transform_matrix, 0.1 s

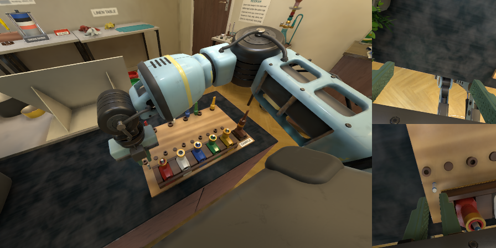R 449 -9 89, 0 -1 -100, 0 -100 1, 17. L 438 272 261, 0 0 -100, 0 -100 0, 110. Base. Head -29 48. Camera 222 -38 466, 59 -32 -74, -48 -88 0
right matrix: 1.000 -0.002 -0.002 0.449 -0.002 -1.000 -0.006 -0.009 -0.002 0.006 -1.000 0.089; gripper: 0.017
left matrix: 1.000 0.001 0.000 0.438 0.001 -1.000 0.000 0.272 0.000 0.000 -1.000 0.261; gripper: 0.110
base: 0.000 0.000 0.000
head: -0.504 0.837

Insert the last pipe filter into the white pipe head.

right matrix: 1.000 0.001 0.000 0.449 0.001 -1.000 -0.001 -0.008 0.000 0.001 -1.000 0.067
left matrix: 1.000 0.001 0.000 0.438 0.001 -1.000 -0.001 0.272 0.000 0.001 -1.000 0.261
